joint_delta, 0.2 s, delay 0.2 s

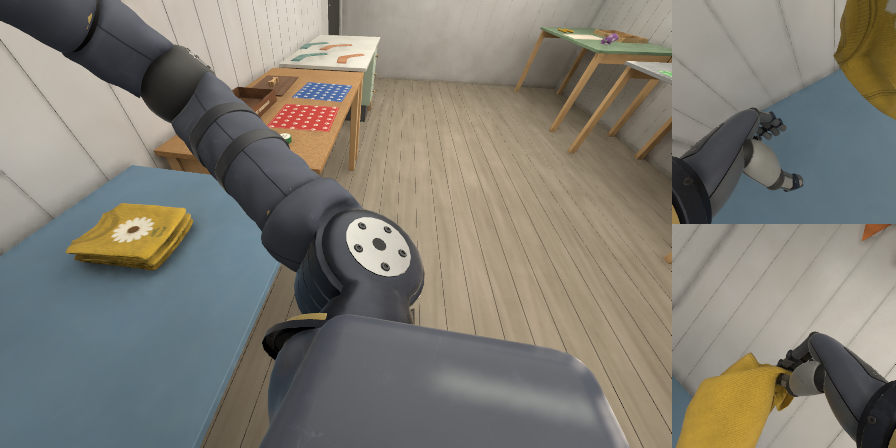R joints 110 35 -54 91 63 -68 34, 598 -100 560, 64 29 -71, 64 30 71, 0, tips 15 39 125, 23 54 127, 3 53 128, -13 47 122, -28 49 109. L joints 94 37 -65 99 73 -87 61, 581 107 278, -2 -24 -97, -100 4 1, 75, tips 15 -2 125, 21 -92 125, 4 -92 126, -12 -92 122, -27 -90 109. Torso joints 594. Base. Head -80 45. Camera 64 -80 508, 12 -70 -71, -98 -17 0

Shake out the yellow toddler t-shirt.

R500500500500501500500500t506543474i495471485m502484490r500500500l500500500 L500500500500500500500501t500500500i500500500m500500500r500500500l499497499 B500500500 E571482
